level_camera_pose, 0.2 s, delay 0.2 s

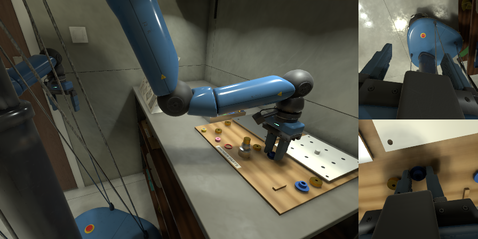R 308 347 451, 0 100 0, 37 0 -93, 30. L -527 331 751, 0 100 0, 100 0 -9, 94. Base. Camera 377, 1 46 89, 100 -1 0
R577587363500600500537500407030 L368583438500600500600500491094 B500500500

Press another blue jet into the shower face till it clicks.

R577587363500600500537500407000
